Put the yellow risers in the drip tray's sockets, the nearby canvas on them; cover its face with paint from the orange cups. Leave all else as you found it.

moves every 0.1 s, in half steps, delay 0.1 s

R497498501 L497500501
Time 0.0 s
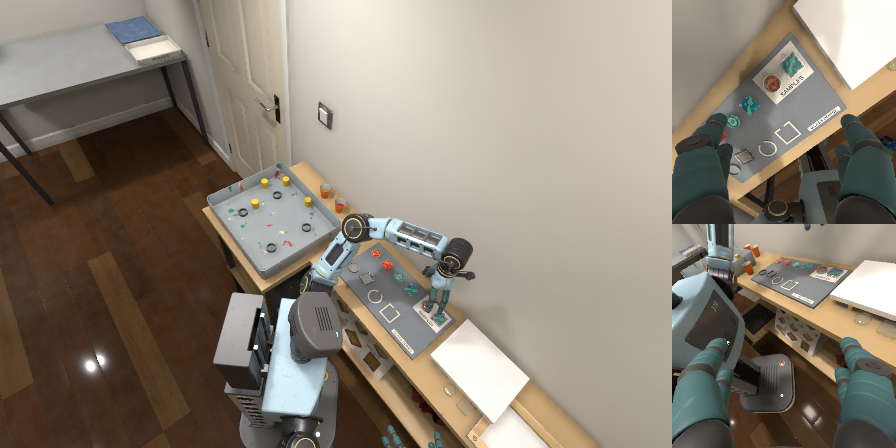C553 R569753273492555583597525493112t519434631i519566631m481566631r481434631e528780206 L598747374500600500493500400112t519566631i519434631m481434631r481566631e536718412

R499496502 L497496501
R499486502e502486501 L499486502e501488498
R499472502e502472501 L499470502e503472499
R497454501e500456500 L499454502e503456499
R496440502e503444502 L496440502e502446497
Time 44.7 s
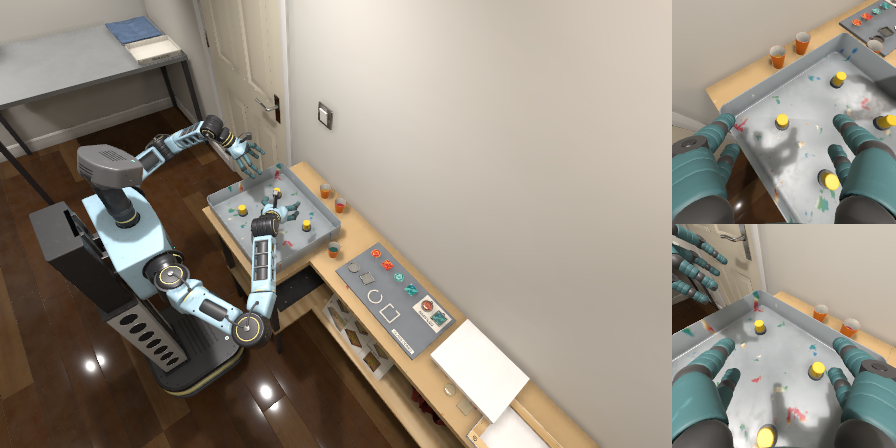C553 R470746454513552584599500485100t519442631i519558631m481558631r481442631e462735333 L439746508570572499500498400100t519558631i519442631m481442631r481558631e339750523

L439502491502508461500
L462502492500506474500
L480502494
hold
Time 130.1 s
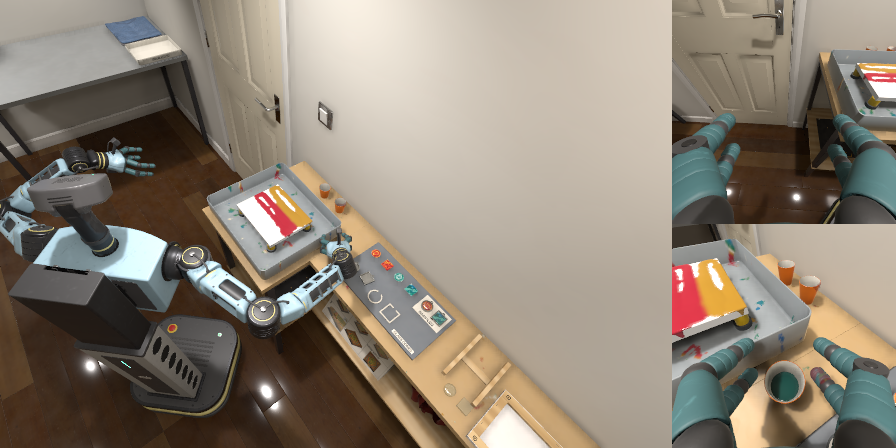C553 R520773436488556582599500515060t519462631i519538631m481538631r481462631e469735342 L332746501563552558567500426100t519558631i519442631m481442631r481558631e240752432

hold
hold
hold
hold
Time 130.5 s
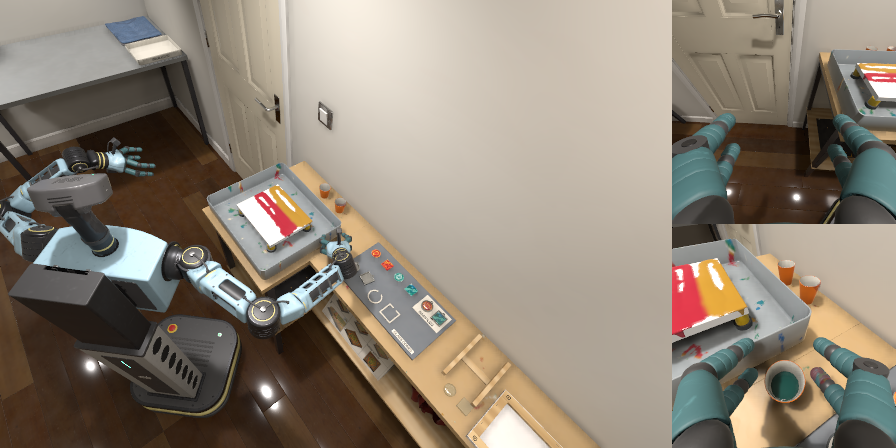C553 R520773436488556582599500515060t519462631i519538631m481538631r481462631e469735342 L332746501563552558567500426100t519558631i519442631m481442631r481558631e240752432

R499510497
R499522497
R499532497
R499536497
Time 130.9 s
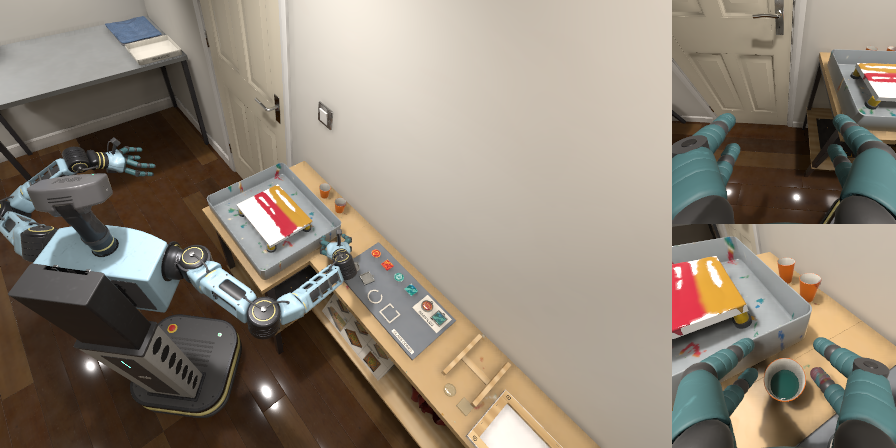C553 R520775436488556582599500515060t519462631i519538631m481538631r481462631e469735342 L332746501563552558567500426100t519558631i519442631m481442631r481558631e240752432

R499538497
R498536496t500506500i500494500m500494500r500506500
R498524496t500501500i500498500m500498500r500502500
R499512497500500500500t500506499i500491499m500491499r500509499
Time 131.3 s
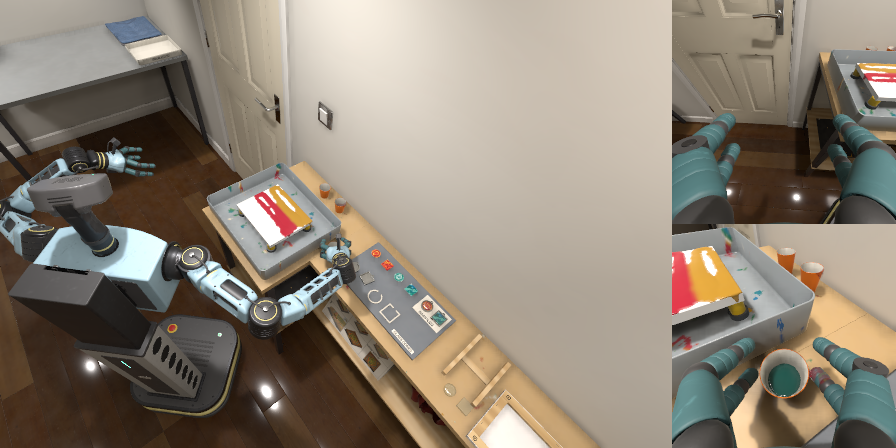C553 R520781436487556582599500515056t519464631i519536631m481536631r481464631e469737343 L332746501563552558567500426100t519558631i519442631m481442631r481558631e240752432

Rt500505500i500495500m500495500r500505500
R498500499i500495500m500495500r500505500
Rt500505500i500495500m500495500r500504500
Rt500502499m500496499r500504499
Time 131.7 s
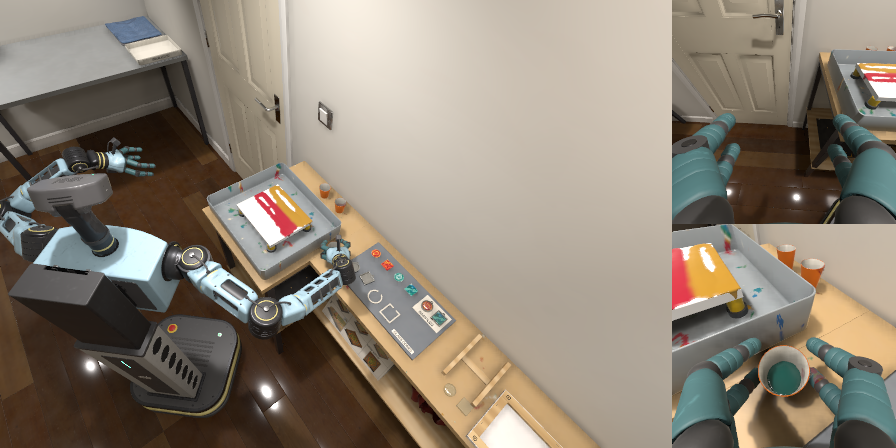C553 R521782436487556582599500515045t519469631i519531631m481530631r481470631e469737343 L332746501563552558567500426100t519558631i519442631m481442631r481558631e240752432

Rt500507498i500488497m500488497r500512497
Rt500512497i500481495m500480495r500520495
Rt500513497i500481494m500479494r500522494
R498494496t500497502i500506502m500500501r500501501
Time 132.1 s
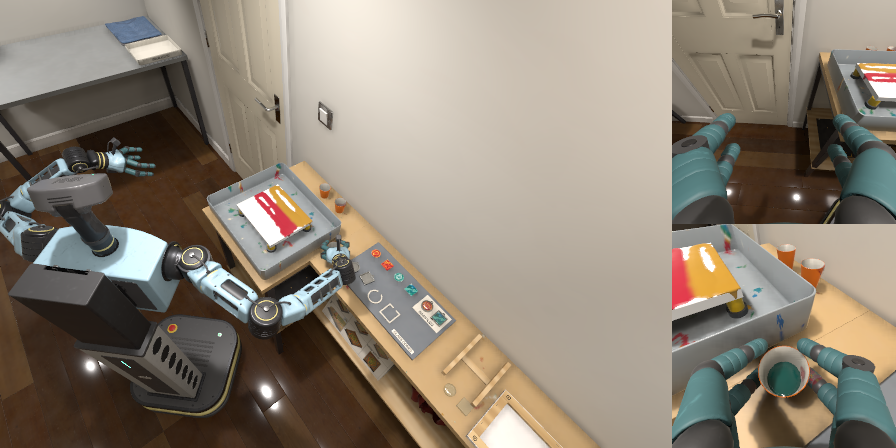C553 R521782436487556582599500515023t519479629i519517628m481527631r481473631e469737343 L332746501563552558567500426100t519558631i519442631m481442631r481558631e240752432

R498474496e496502495
R497448498
R493418500499498502500m500498500
R483398501498498506500t500499500
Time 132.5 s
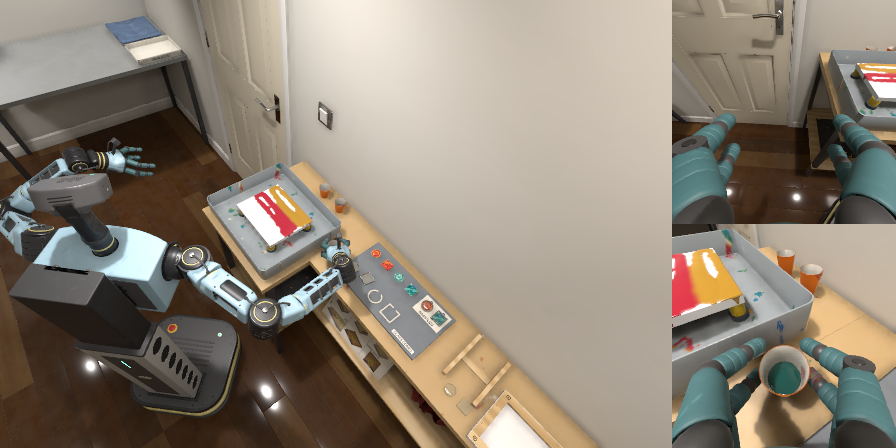C553 R521779436487556582599500515034t519474631i519524631m481529632r481472632e469737342 L332746501563552558567500426100t519558631i519442631m481442631r481558631e240752431

R455400504492494516500
R424414507487490527500m500497499r500503499
R395442510483486537500m500496499
R380468512481484543500
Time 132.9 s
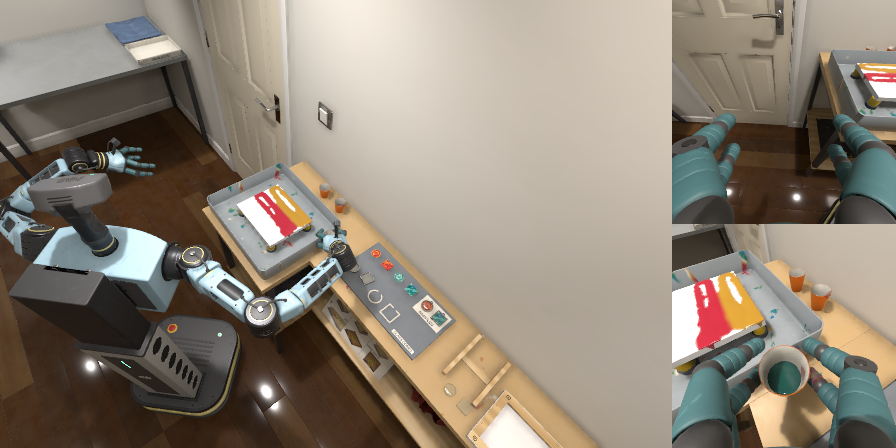C553 R515764436482558580598507517037t519473631i519526631m481529632r481471632e468732342 L332746501563552558567500426100t519558631i519442631m481442631r481558631e240752431

R371486511479482546500m500496499
R367494513478482548500m500496499r500504499
R365498512478482548500
R365500512477482550500m500495499
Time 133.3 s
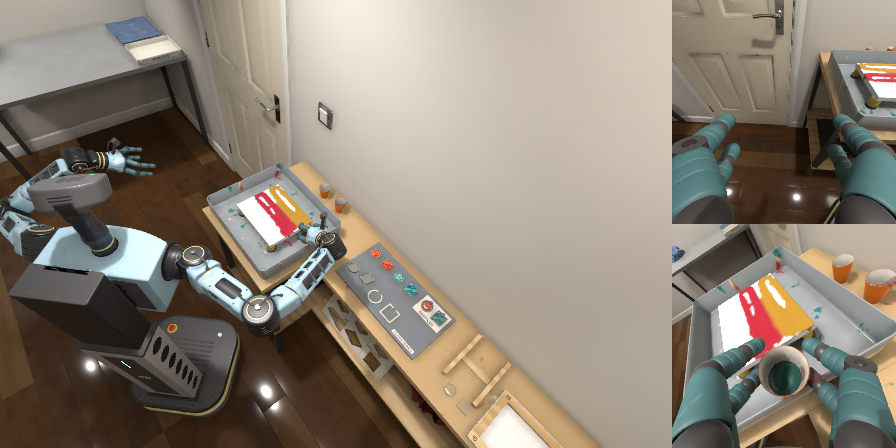C553 R493760439459559569591535524037t519473631i519527631m481528631r481472631e467728341 L332746501563552558567500426100t519558631i519442631m481442631r481558631e240752431

R368500512478482548500r500505499
R374500510479482546500
R392500508484486540500
R415500506486488532500r500505499
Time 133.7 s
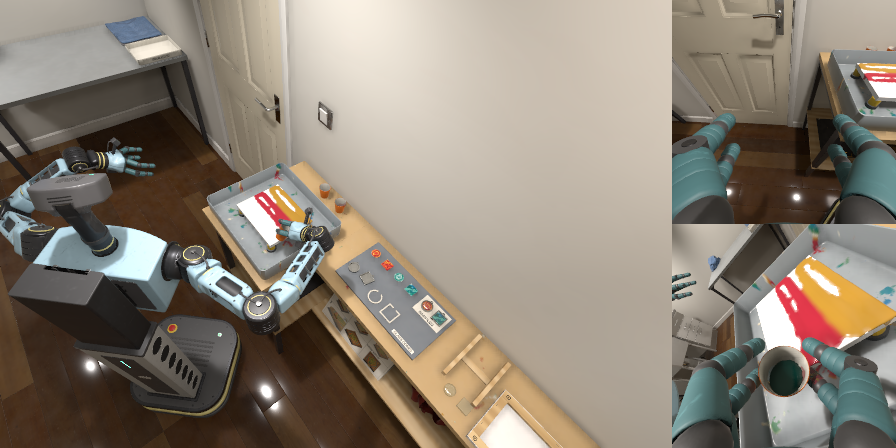C553 R472761441439554558577559526037t519473631i519527631m481528631r481472631e468727342 L332746501563552558567500426100t519558631i519442631m481442631r481558631e240752431

R446498503491492521500m500494499
Rr500506499
hold
R494500498
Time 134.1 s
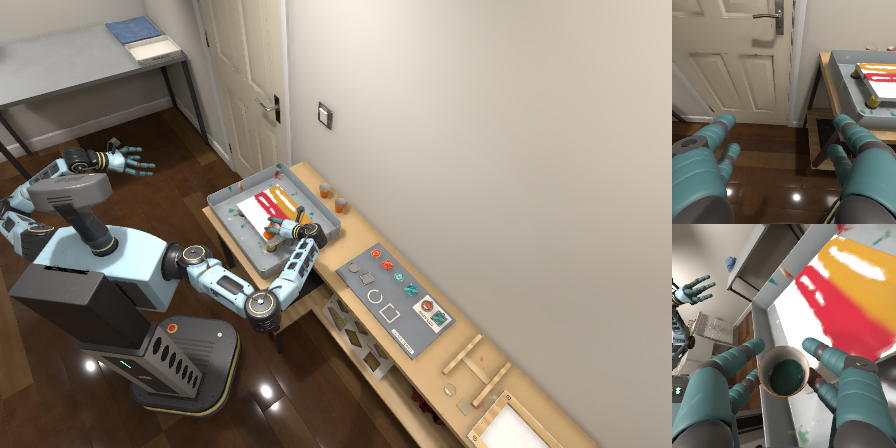C553 R464760441431549553568568525037t519473631i519527631m481528631r481472631e469727343 L332746501563552558567500426100t519558631i519442631m481442631r481558631e240752431

hold
Rm500493499r500506499
hold
Rr500507499
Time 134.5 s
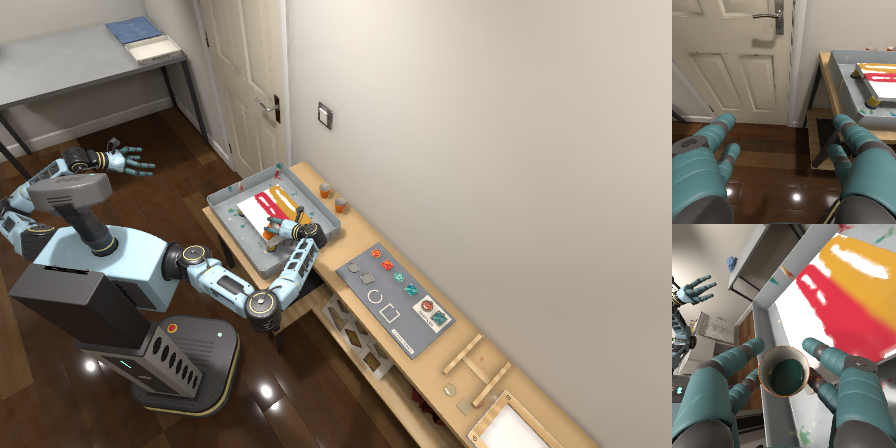C553 R463761441431549553568569525037t519473631i519527631m481528631r481472631e469727344 L332746501563552558567500426100t519558631i519442631m481442631r481558631e240752431

hold
Rm500493499
hold
hold
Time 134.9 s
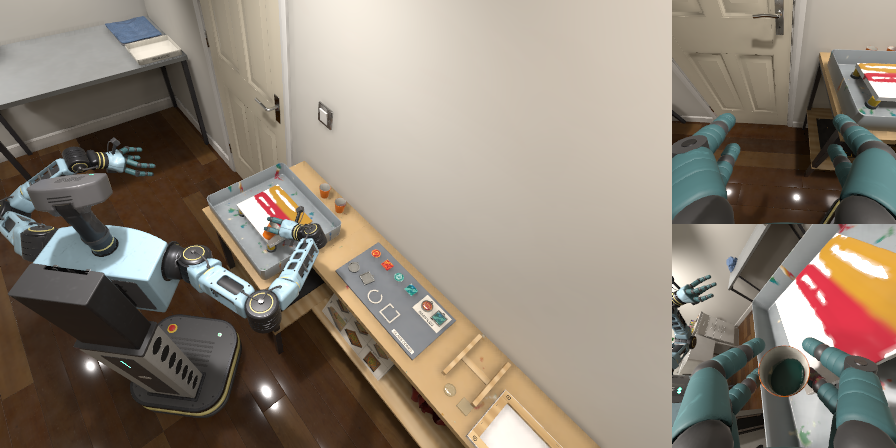C553 R463761441431549553568569525037t519473631i519527631m481528631r481472631e469727344 L332746501563552558567500426100t519558631i519442631m481442631r481558631e240752431

R500502500493500510500m500492499
R503504502486500522500
R505506503478500533500m500492498r500507498
R507506504475500538500m500492498r500508498
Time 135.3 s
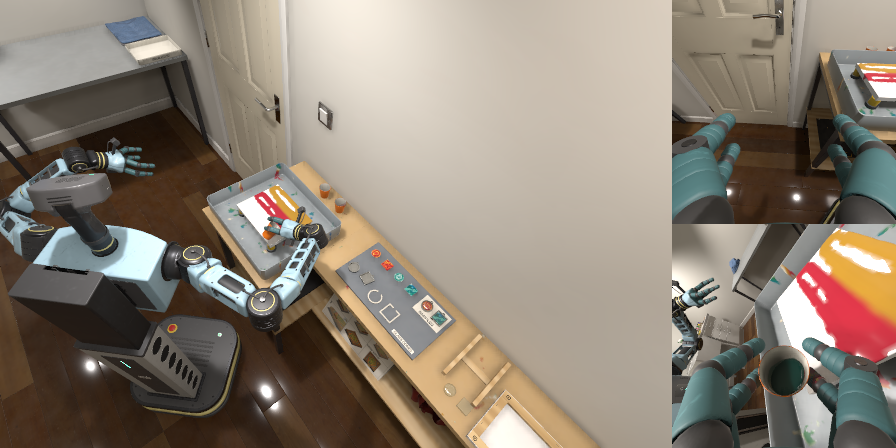C553 R464761442427547551563574522037t519473631i519527631m481528632r481472631e470727345 L332746501563552558567500426100t519558631i519442631m481442631r481558631e240752431

R507506504476500537500
R505506503477500535500m500492498
R503504502480500530500
R502500504482500527500
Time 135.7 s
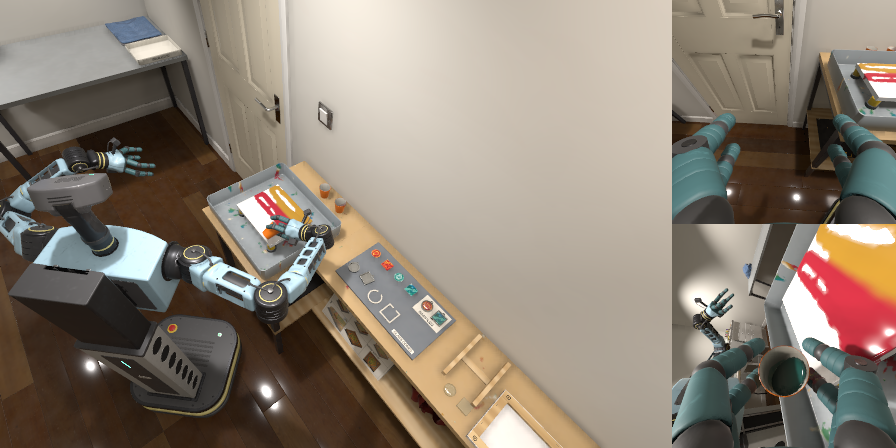C553 R465762442419537545547588512037t519473631i519527631m481528631r481472631e473728351 L332746501563552558567500426100t519558631i519442631m481442631r481558631e240752431

R495498511486500522500m500491498
R487498520489500517500
R474498533491500513500
R464498544492500512500r500508499
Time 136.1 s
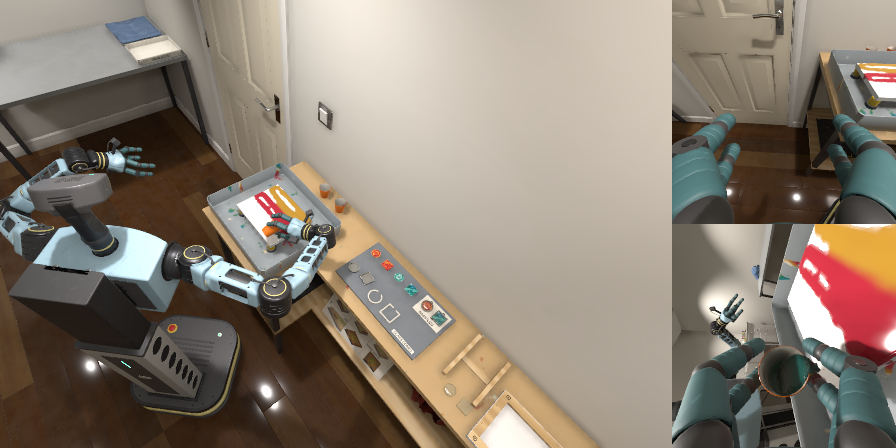C553 R464762445415531542536593505037t519473631i519527631m481527631r481472631e476728355 L332746501563552558567500426100t519558631i519442631m481442631r481558631e240752431

R457496551493500510500r500509499
R455496554
R454498556497502505500r500509498
R452498555497502505500
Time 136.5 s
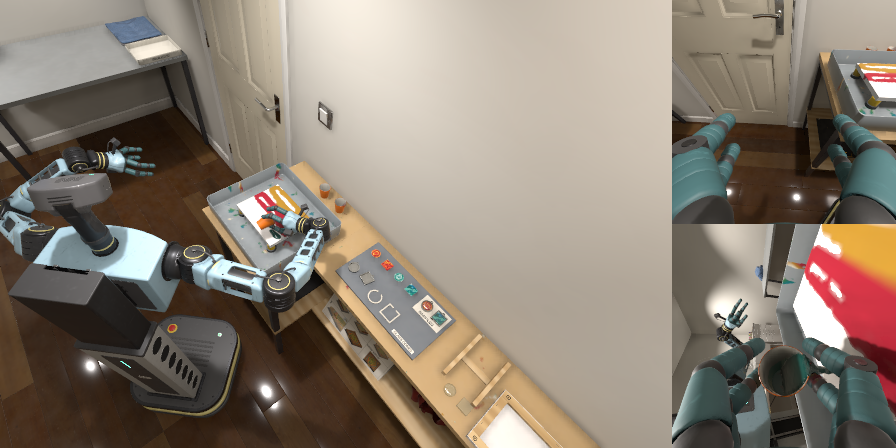C553 R458762453413528541531595501037t519473631i519527631m481527631r481473632e478730360 L332746501563552558567500426100t519558631i519442631m481442631r481558631e240752431

R452498555497502505500
R452498555497500505500
R452498555497500505500
R454498556497500505500m500490498r500509498
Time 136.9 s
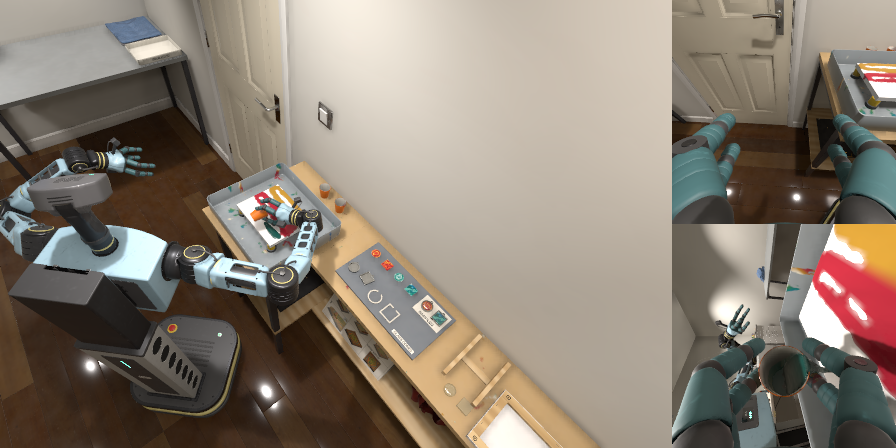C553 R451762461413526541529596500037t519473631i519527631m481527631r481473631e480731366 L332746501563552558567500426100t519558631i519442631m481442631r481558631e240752431

R455498554
R455498554498502506500
R453498553498502506500
R452498555497502505500
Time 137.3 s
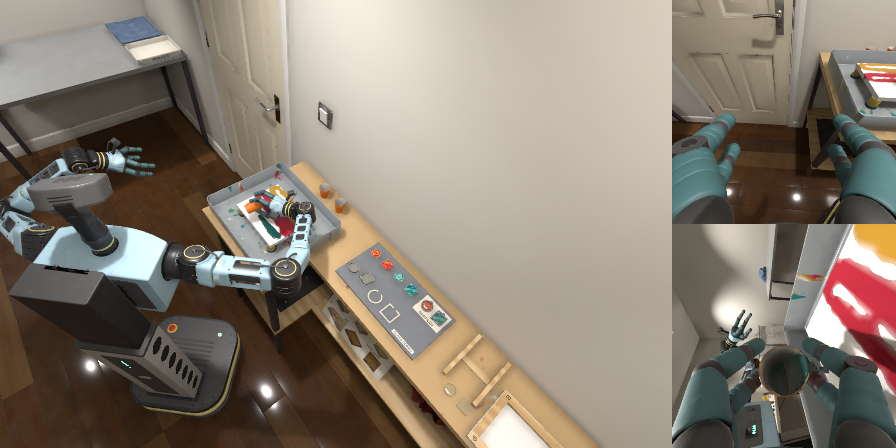C553 R443761471412524540525597498037t519473631i519527631m481527631r481473631e481733373 L332746501563552558567500426100t519558631i519442631m481442631r481558631e240752431

R452498555497500505500
R454498556497500505500
R454498556
R453498553497502505500
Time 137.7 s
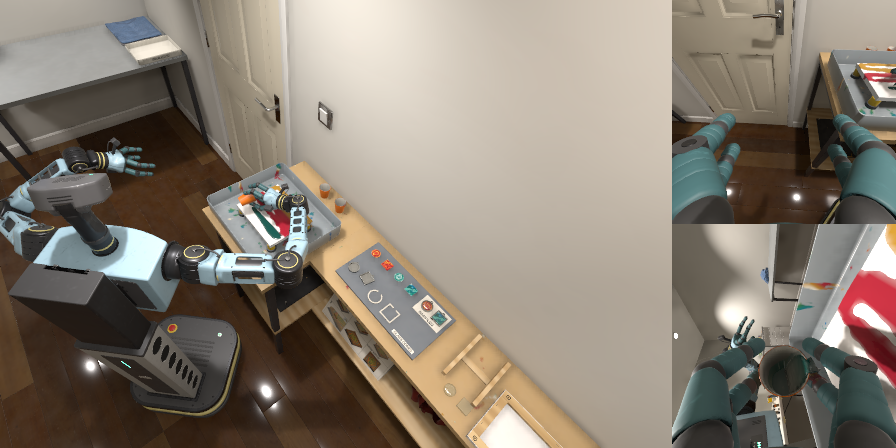C553 R437761479411523540523597496037t519473631i519527631m481527631r481473631e482736382 L332746501563552558567500426100t519558631i519442631m481442631r481558631e240752431

R450498539497502505500
R447498523497502505500r500510497
R447498497497500505500m500489497
R453498474497500505500
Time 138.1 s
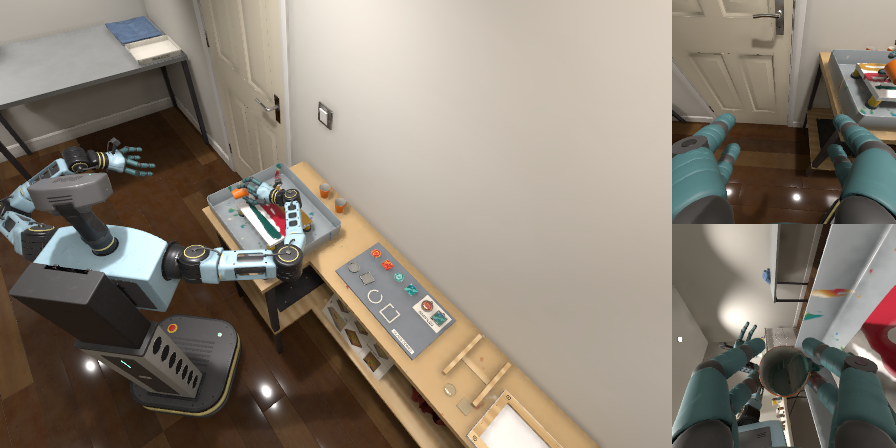C553 R429761486411521540520598494037t519473631i519527631m481527631r481473631e481738389 L332746501563552558567500426100t519558631i519442631m481442631r481558631e240752431

R479498455497500505500
R507498445497500508500
R530498443497500508500
R540500443496500507500
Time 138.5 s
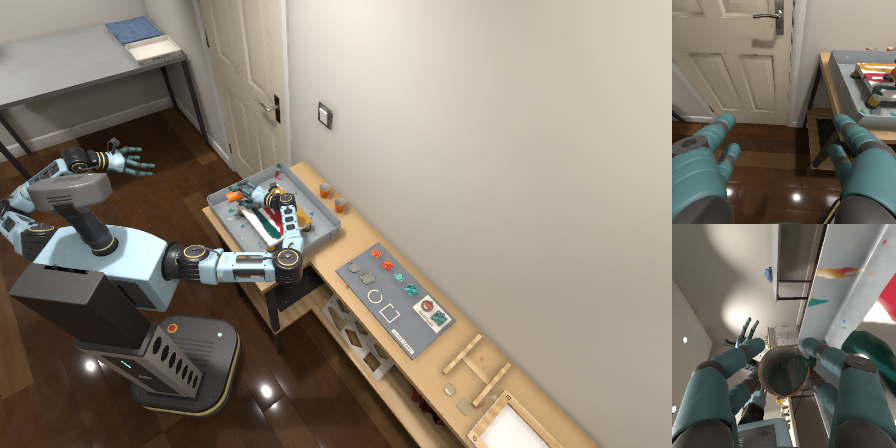C553 R426761480410519539517598492037t519473631i519527631m481527631r481472631e482737384 L332746501564552558567500426100t519558631i519442631m481442631r481558631e240752431

R545498443497500505500
R546498441497498505500m500490498
R546498441497498505500
R546498441496498507500e496492455
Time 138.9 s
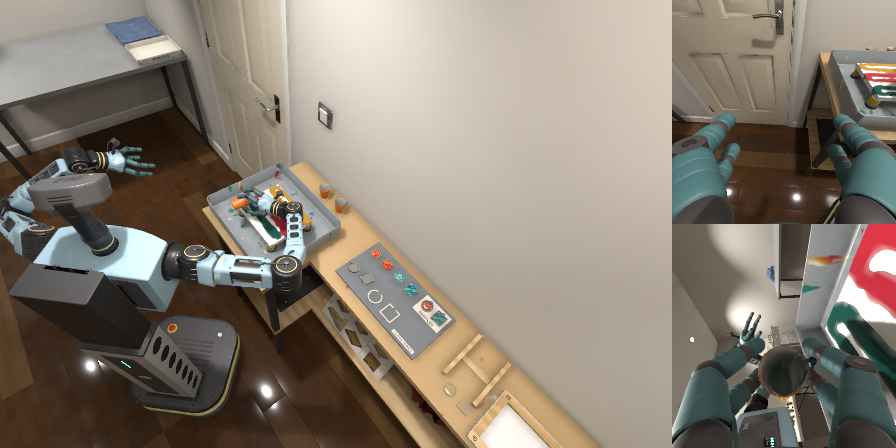C553 R433761471409516539514599490037t519473631i519527631m481527631r481472631e481734376 L332746501563552558567500426100t519558631i519442631m481442631r481558631e240752431

R546500444495500508500r500511498
R546500444493500510500
R549500444492498512500
R547498443492498512500
